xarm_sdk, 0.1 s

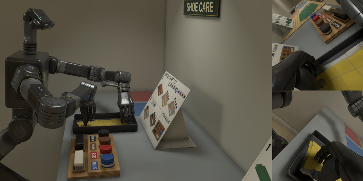R 288 -127 48, 0 3 -100, -2 100 3, 24, tips 15 27 124, 21 67 125, 4 66 125, -12 67 122, -27 68 109. L 477 -123 50, 0 -1 -100, -2 100 -1, 24, tips 15 -28 124, 21 -66 126, 4 -66 125, -13 -67 121, -27 -69 109. Base. Camera 327 -1640 602, 14 96 -25, 99 -14 0
right.set_servo_cartesian([288.0, -126.9, 47.6, 178.2, -0.1, -178.6])
right.set_gripper_position(214)
right.move_thumb(14.9, 27.2, 124.3)
right.move_index(21.4, 66.6, 125.2)
right.move_middle(4.3, 66.2, 124.8)
right.move_ring(-12.5, 66.7, 121.8)
right.move_little(-27.1, 68.4, 109.5)
left.set_servo_cartesian([476.7, -122.6, 49.6, -179.2, 0.0, -178.8])
left.set_gripper_position(208)
left.move_thumb(15.1, -27.6, 124.3)
left.move_index(21.4, -66.0, 125.6)
left.move_middle(3.9, -66.4, 125.4)
left.move_ring(-12.5, -66.9, 121.3)
left.move_little(-27.2, -69.0, 109.4)
base.move(0.0, 0.0, 0.0)

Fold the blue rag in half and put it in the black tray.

right.set_servo_cartesian([290.1, -122.7, 74.6, 178.2, -0.1, -178.6])
right.set_gripper_position(330)
right.move_thumb(14.9, 18.2, 124.3)
right.move_index(21.4, 74.6, 125.2)
right.move_middle(4.3, 75.2, 124.8)
right.move_ring(-12.5, 75.7, 121.7)
right.move_little(-27.1, 77.4, 109.5)
left.set_servo_cartesian([478.3, -119.2, 77.4, -179.2, 0.0, -178.8])
left.set_gripper_position(313)
left.move_thumb(15.1, -19.6, 124.3)
left.move_index(21.4, -74.0, 125.6)
left.move_middle(3.9, -74.4, 125.4)
left.move_ring(-12.5, -74.9, 121.3)
left.move_little(-27.1, -77.0, 109.4)
